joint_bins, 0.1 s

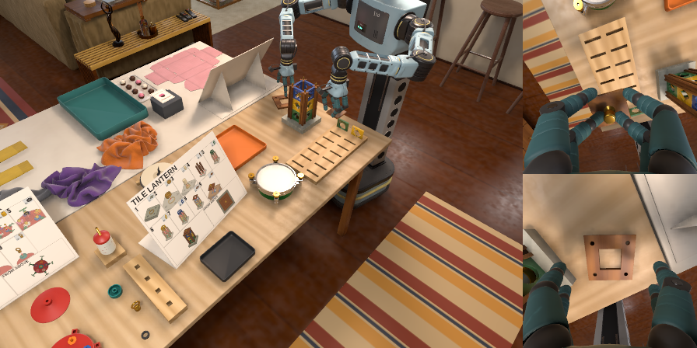R joints 73 41 -90 98 -105 81 -16, 470 -153 95, 0 0 -100, -27 -96 0, 112, tips 19 -66 131, 19 66 131, -19 66 131, -19 -66 131. L joints 89 48 -78 78 -93 100 -64, 552 303 271, 0 0 -100, -6 -100 0, 33, tips 19 25 131, 19 -25 131, -19 -14 129, -19 14 129. Torso joints 749. Base. Camera 1403 1185 1157, -35 -60 -72, -86 51 -1

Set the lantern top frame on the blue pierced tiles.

123 126 126 123 124 121 126 255 128 128 128 128 128 128 128 128 128 128 128 128 128 128 128 128 128 128 128 75 128 128 128 128 128 128 128 128 128 128 128 128 128 128 128 128
